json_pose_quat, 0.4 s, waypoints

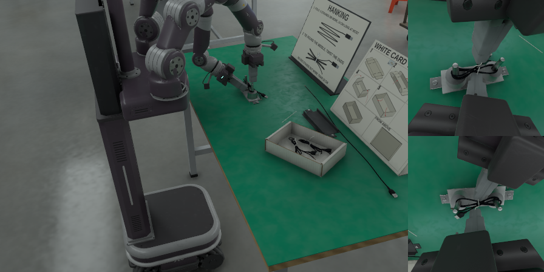R 445 32 70, 0 0 -100, -12 99 0, 0. L 406 43 33, 72 -32 -61, -37 -93 5, 0. Base. Camera -88 -1404 838, 17 81 -56, 97 -25 -7
{"right": {"position": [0.445, 0.032, 0.070], "rotation": [0.001, 0.059, -0.998, -0.001], "gripper": 0.000}, "left": {"position": [0.406, 0.043, 0.033], "rotation": [0.107, 0.884, -0.158, 0.428], "gripper": 0.000}, "base": [0.000, 0.000, 0.000]}

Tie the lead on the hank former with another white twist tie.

{"right": {"position": [0.435, 0.028, 0.065], "rotation": [0.002, 0.059, -0.998, -0.001]}, "left": {"position": [0.407, 0.043, 0.034], "rotation": [0.108, 0.884, -0.157, 0.426]}}
